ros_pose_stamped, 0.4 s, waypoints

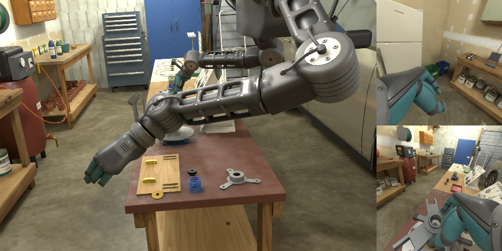R 302 -569 256, 42 1 -91, 2 -100 0, 37, tips 14 10 124, 14 80 125, 7 45 63, -10 43 55. L 511 396 325, 57 -35 -74, -52 -85 0, 11, tips 15 -28 124, 15 -65 126, 6 -43 74, -10 -41 66. Base. Camera 322 1141 704, -5 -94 -34, -100 7 -6
right_pose: {position: {x: 0.3021, y: -0.5689, z: 0.2565}, orientation: {x: -0.977, y: -0.007, z: -0.215, w: 0.004}}
right_gripper: {position: 0.0372}
right_thumb: {thumb_x: 0.0138, thumb_y: 0.0103, thumb_z: 0.1243}
right_index: {index_x: 0.0136, index_y: 0.0799, index_z: 0.1251}
right_middle: {middle_x: 0.0066, middle_y: 0.0451, middle_z: 0.0627}
right_ring: {ring_x: -0.0099, ring_y: 0.0429, ring_z: 0.0555}
left_pose: {position: {x: 0.5106, y: 0.3956, z: 0.3250}, orientation: {x: 0.898, y: -0.255, z: 0.346, w: 0.096}}
left_gripper: {position: 0.0112}
left_thumb: {thumb_x: 0.0148, thumb_y: -0.0282, thumb_z: 0.1241}
left_index: {index_x: 0.0155, index_y: -0.0653, index_z: 0.1256}
left_middle: {middle_x: 0.0058, middle_y: -0.0434, middle_z: 0.0740}
left_ring: {ring_x: -0.0099, ring_y: -0.0407, ring_z: 0.0663}
base: {forward: 0.0000, left: 0.0000, turn_left: 0.000}

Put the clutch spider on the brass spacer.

right_pose: {position: {x: 0.3023, y: -0.5691, z: 0.2147}, orientation: {x: -0.976, y: -0.008, z: -0.216, w: 0.004}}
right_gripper: {position: 0.0221}
right_thumb: {thumb_x: 0.0165, thumb_y: 0.0390, thumb_z: 0.1193}
right_index: {index_x: 0.0174, index_y: 0.0522, index_z: 0.1192}
right_middle: {middle_x: 0.0066, middle_y: 0.0443, middle_z: 0.0633}
right_ring: {ring_x: -0.0099, ring_y: 0.0429, ring_z: 0.0554}
left_pose: {position: {x: 0.5098, y: 0.3955, z: 0.3245}, orientation: {x: 0.898, y: -0.255, z: 0.345, w: 0.096}}
left_gripper: {position: 0.0109}
left_thumb: {thumb_x: 0.0146, thumb_y: -0.0283, thumb_z: 0.1241}
left_index: {index_x: 0.0160, index_y: -0.0657, index_z: 0.1256}
left_middle: {middle_x: 0.0062, middle_y: -0.0435, middle_z: 0.0739}
